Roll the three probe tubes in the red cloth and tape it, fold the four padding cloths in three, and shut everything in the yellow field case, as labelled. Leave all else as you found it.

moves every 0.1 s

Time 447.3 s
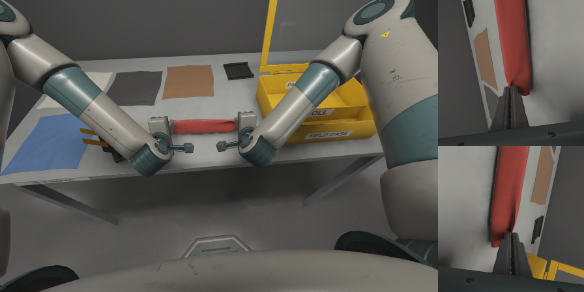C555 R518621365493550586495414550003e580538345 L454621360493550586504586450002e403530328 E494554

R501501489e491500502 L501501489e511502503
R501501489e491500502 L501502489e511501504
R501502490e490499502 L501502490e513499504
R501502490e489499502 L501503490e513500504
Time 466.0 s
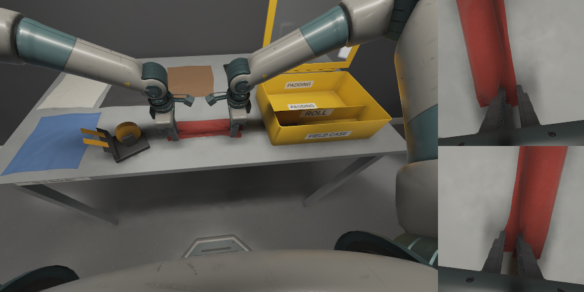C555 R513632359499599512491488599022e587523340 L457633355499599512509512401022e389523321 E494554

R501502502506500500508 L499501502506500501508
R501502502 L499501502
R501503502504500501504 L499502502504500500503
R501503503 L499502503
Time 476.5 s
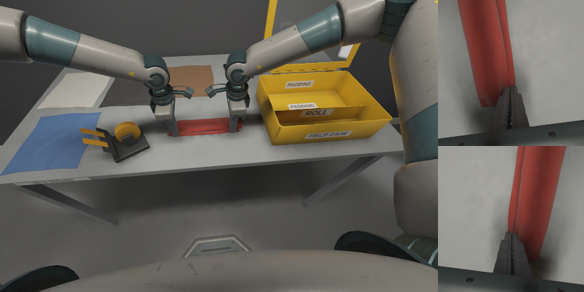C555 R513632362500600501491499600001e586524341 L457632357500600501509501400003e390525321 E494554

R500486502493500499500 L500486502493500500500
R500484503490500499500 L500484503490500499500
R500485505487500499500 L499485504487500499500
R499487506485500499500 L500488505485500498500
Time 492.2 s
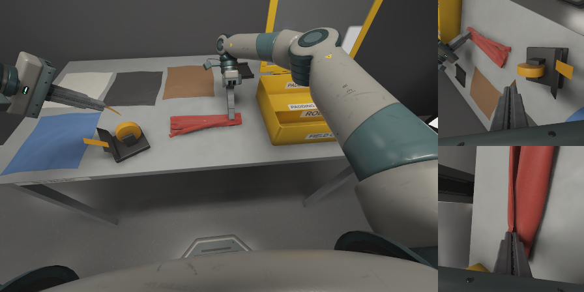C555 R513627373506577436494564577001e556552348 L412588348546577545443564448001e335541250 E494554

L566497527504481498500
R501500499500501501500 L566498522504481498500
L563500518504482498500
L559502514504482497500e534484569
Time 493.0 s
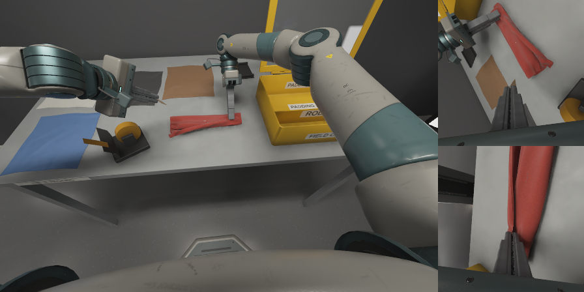C555 R513627372506577436494564576001e556552348 L451591360525572565470570435001e354531291 E494554

L556518508504482498500e568511577
L556519507504483498500e573512572
L555519506504483498500e580515567
L554519505504484498500e582517559
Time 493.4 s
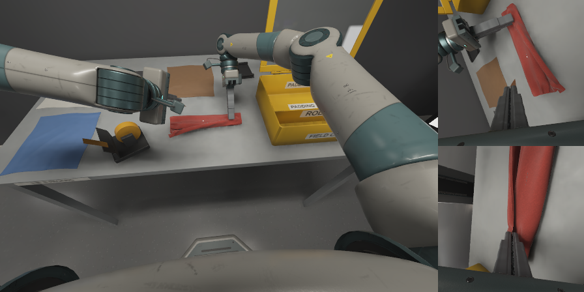C555 R513627372506577436494564576001e556552348 L465596363515569571482572433001e375534314 E494554

L554518503503484498500
L554519501503485498500
L553520500503485499500
L549519499503486499500
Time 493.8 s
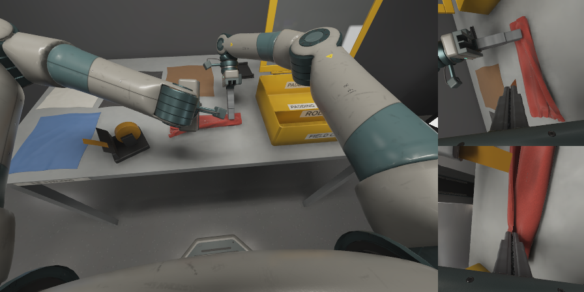C555 R513627372506577436494564576001e556552347 L484603364503566575497575434001e401540329 E494554

L544518498503488499500e571512522
L534513497502491499500e558502513
L524509497502493499500e543494508
hold
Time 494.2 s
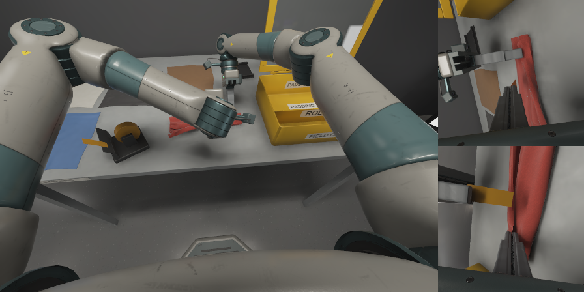C555 R512627372506577436494564576001e556552347 L495608364495565576504576436001e421542335 E494554

L506502498
hold
hold
hold
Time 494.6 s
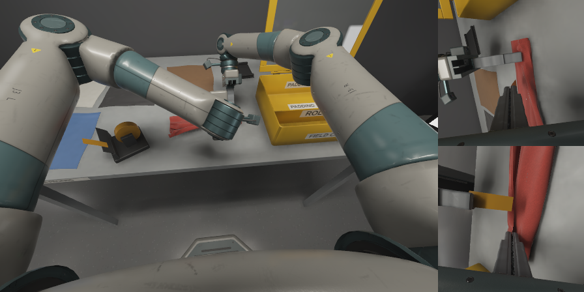C555 R512627372506577436494564576001e556552347 L497609364493564576506577436001e424542335 E494554

hold
hold
L499499499
L498499499
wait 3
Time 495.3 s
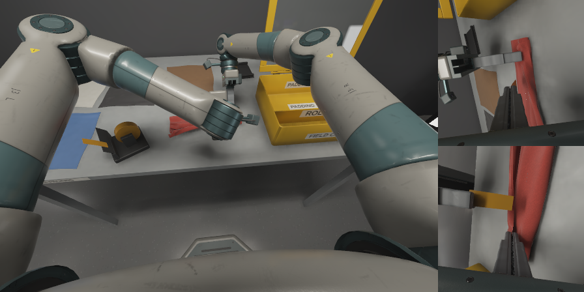C555 R512627372506577436494564576001e556552347 L497609364493564576506577436001e424542335 E494554

hold
L500500500
L500501502
L499502505
L499504508
L498506510
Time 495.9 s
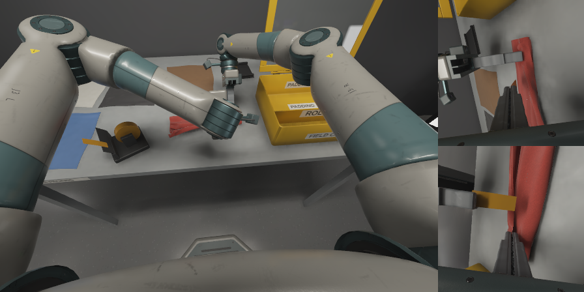C555 R512627372506577436494564576001e556552347 L496610365493564576506577436001e423542335 E494554

L498508511
L498510511
L499511510499500500500
L499513508498500500500
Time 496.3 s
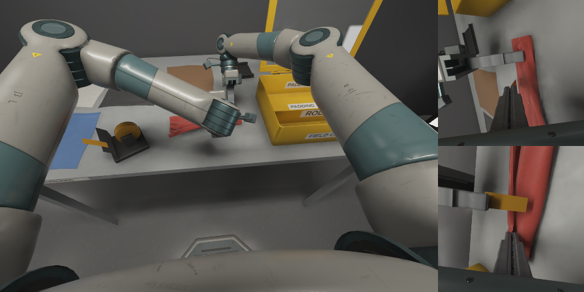C555 R512627372506577436494564576001e556552347 L496612368493564576506577436001e422544335 E494554

L499514506497500500500
L500516502494500499500
L500516498490500499500
L500515495487500498500
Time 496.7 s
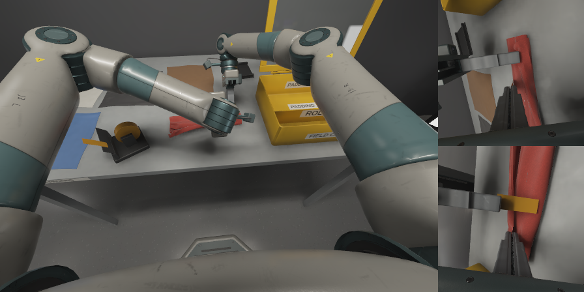C555 R512627372506577436494564576001e556552347 L496618370493569573506573432001e421546335 E494554

L500513493485500498500
L501511493483500498500
L501510493483500498500
L501508494484500498500
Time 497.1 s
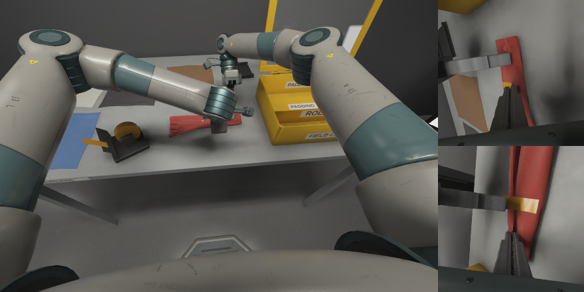C555 R512627372506577436494564576001e556552347 L496622368494580560507560420001e418547334 E494554

L500507495485500498500
L500504496488500498500
hold
L500500498495500499500
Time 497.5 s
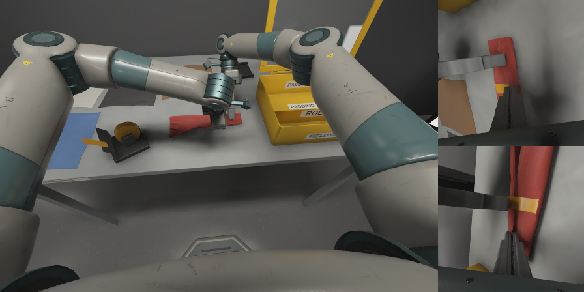C555 R512627372506577436494564576001e556552347 L496624367496587548508548413001e416548334 E494554

hold
hold
L500500499
hold
hold
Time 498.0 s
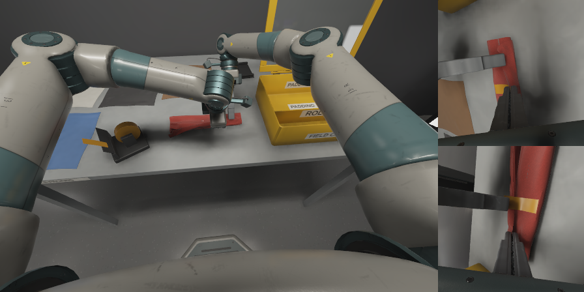C555 R512627372506577436494564576001e556552347 L496624367496589546509546412001e416548334 E494554

hold
L500500498499500500500
L500501498497500500500
L500502498494500500500
L500504498490500499500e500500500
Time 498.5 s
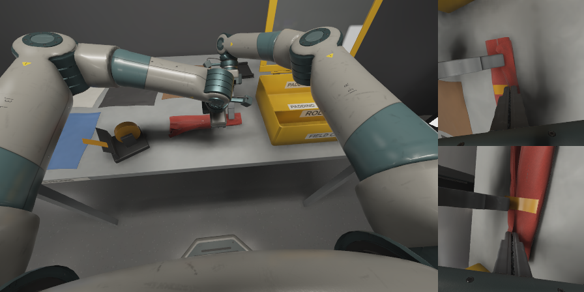C555 R512627372506577436494564576001e556552347 L496625367496590543509543410001e416548334 E494554

L500506498488500499500
L500507498487500498500
L500508498487500498500
L500507498489500499500
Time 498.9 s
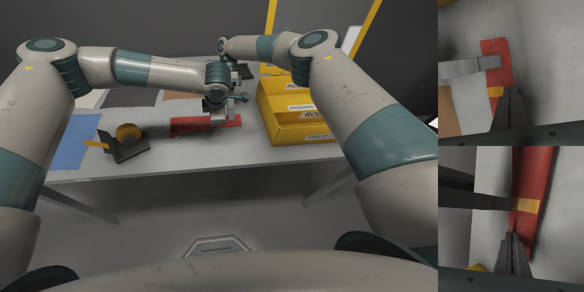C555 R512629372506577436494564576001e555553347 L496629367497595530509530405001e416550334 E494554

L500506499
L500505498496500500500
hold
hold
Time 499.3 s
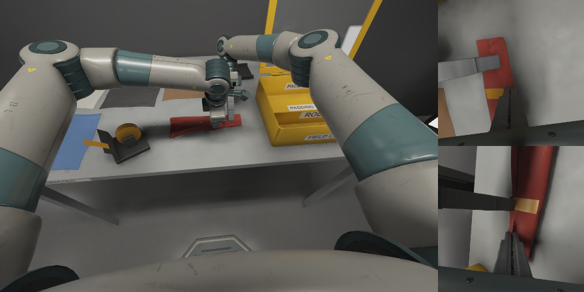C555 R512629372506577436494564576001e555553347 L496630367498597526509526404001e416551334 E494554

hold
hold
L500500498497500500510
L500501497494500499512
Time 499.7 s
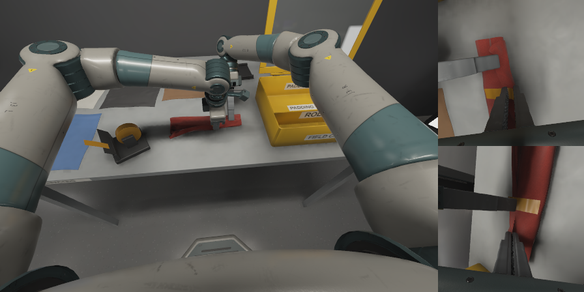C555 R512629372505577436494564576001e555553347 L496631366498597525509525404011e416552334 E494554

L500500496491500499500
L500500495489500499507
L500500494490500499500
L500500494491500499500
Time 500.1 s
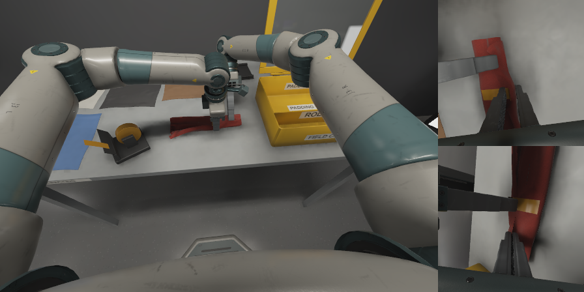C555 R512629372506577436494564576001e556553347 L497631365499599514509514401020e416552334 E494554

L500500494
hold
hold
hold
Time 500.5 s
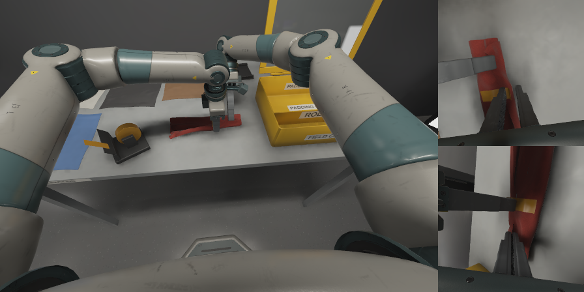C555 R512629372505577436494564576001e556553347 L497631364499599510509510401020e416553334 E494554

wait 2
L499499499
L498498499
L498497497
L499497496
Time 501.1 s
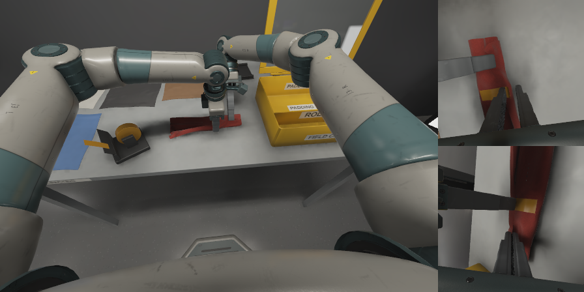C555 R512629372505577436494564576001e556553347 L496631364499599510509510401020e416553334 E494554

L500498494
L500500492
L500502492
L500505493
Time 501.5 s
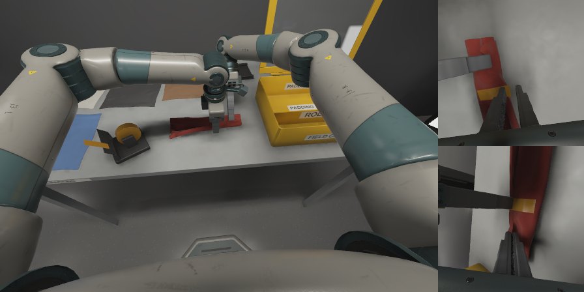C555 R512629372506577436494564576001e556553347 L496631362499599510509510401020e415553334 E494554

L500505496
L500505497
L500503498
hold
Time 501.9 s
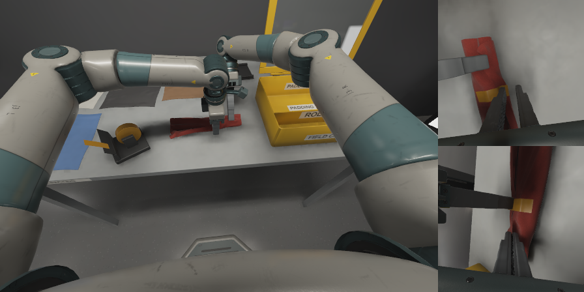C555 R512629372506577436494564576001e556553347 L496632361499599510509510401020e415554334 E494554

hold
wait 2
L500498499
L500496500501500500496
L500492502502500500500
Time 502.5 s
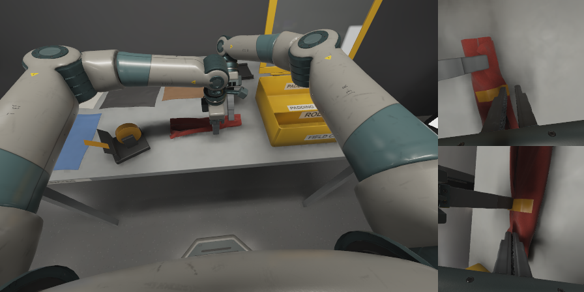C555 R512629372506577436494564576001e556553347 L496632361499599510509511401016e415554334 E494554

L499488504503500500494
L499485508505500501500
L498485513507500501497
L498488517508500501500
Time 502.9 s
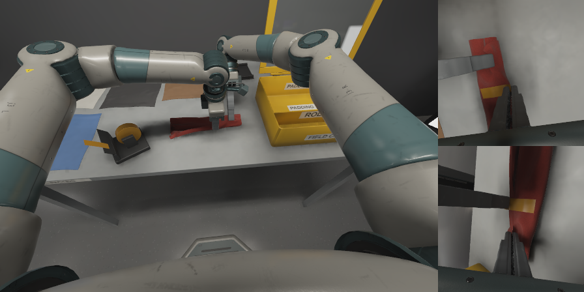C555 R512629372506577436494564576001e556553347 L496628364499599515509515402005e415551334 E494554

L498492519508500501495
L498496519507500501500
L498498518506500500500
L499499514505500500500
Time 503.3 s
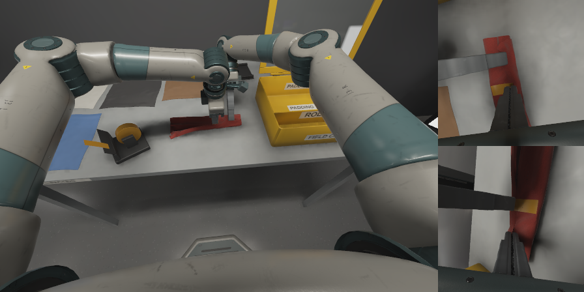C555 R512629372506577436494564576001e556553347 L496627369498598522509522403001e416550334 E494554

L499499510504500500500
L499499506
hold
hold
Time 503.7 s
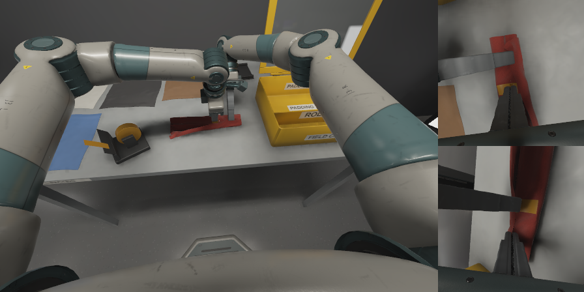C555 R512629372506577436494564576001e556553347 L495627372498597525509525404001e415550334 E494554

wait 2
L500498498
L500497496
L501496493499500500500
L501496490498500500500
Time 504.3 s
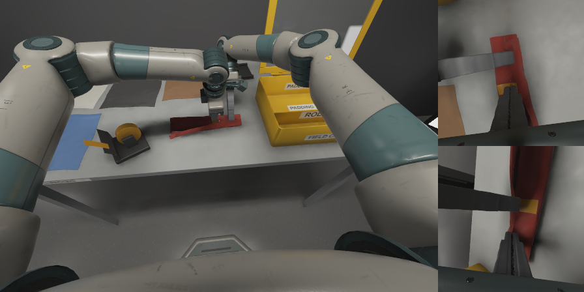C555 R512629372506577436494564576001e556553347 L495626372498597526509526404001e415549334 E494554

L501498488497500500500
L501501486496500500500
L501505486494500499500
L501508487493500499500
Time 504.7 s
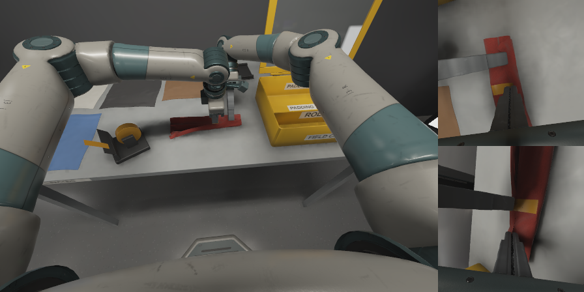C555 R512629372506577436494564576001e556553347 L496626368498598522509522403001e415550334 E494554

L501510491493500499500
L501510493494500499500
L500508496
L500506497497500500510
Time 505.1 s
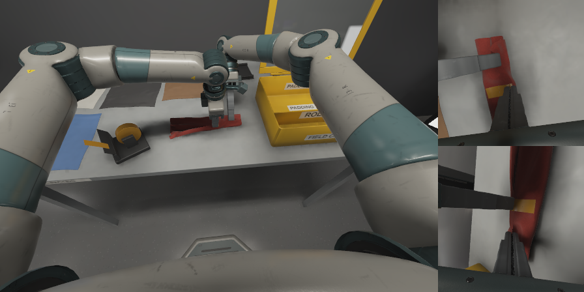C555 R512629372506577436494564576001e556553347 L496630366499599515509515402001e415552334 E494554

L500503497498500500508
L500502496497500500504
L500501495497500500500
L500500494497500500507
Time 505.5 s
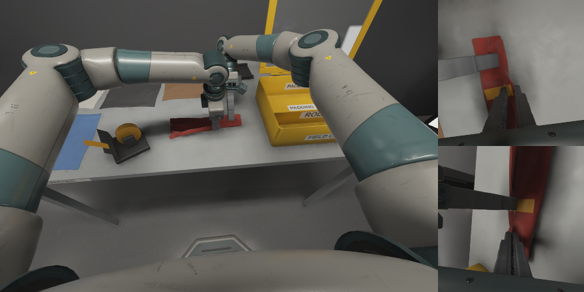C555 R512629372506577436494564576001e556553347 L496631366499599512509512401015e416553334 E494554

L501500493497500500500
L501501493497500500500
L501502495
L500503496
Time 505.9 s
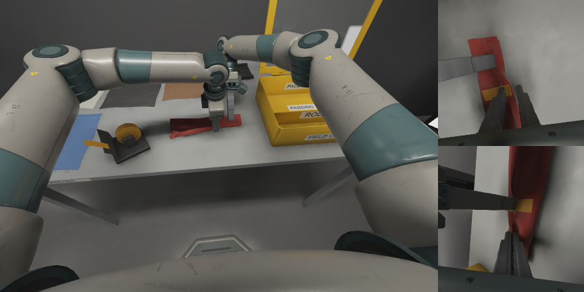C555 R512629372505577436494564576001e556553347 L496631364499600509509509401022e416554334 E494554

L500505497
L500507498
L499509498
hold
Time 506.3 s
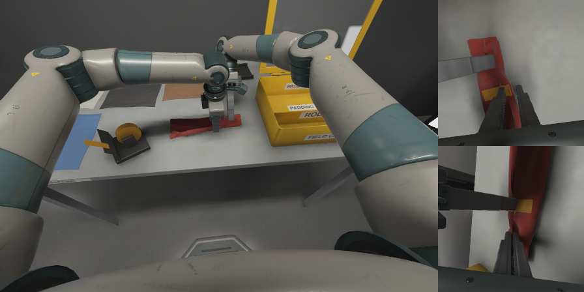C555 R512629372505577436494564576001e556553348 L496631364499600510509510401022e416554334 E494554

L499510498
hold
hold
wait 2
L499507498
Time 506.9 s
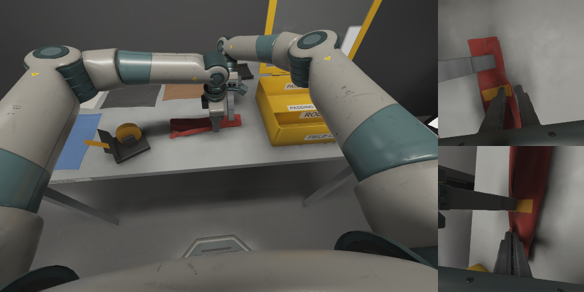C555 R512629373506577436494564576001e555553348 L496631364499599511509511401022e416554334 E494554

L499504497
L499499498
L499494498499500500500
R501499499 L500488498501500500500
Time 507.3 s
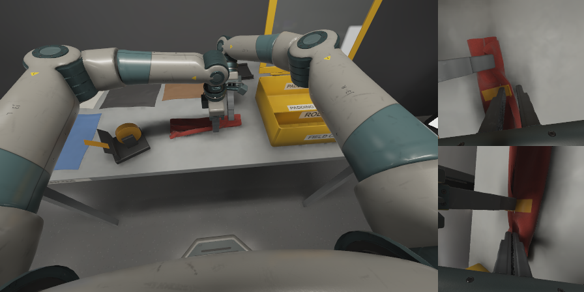C555 R512629372506577436494564576001e555553347 L496631364499600510509510401022e416554334 E494554

L500484497503500500500
L500483497504500500500
L500487497
L500492498502500500500
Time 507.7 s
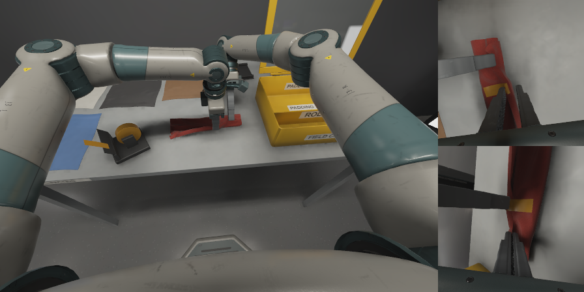C555 R513629372506577436494564576001e556553347 L496626363499599513509513401022e415551334 E494554

hold
hold
hold
L500499500
L501499501
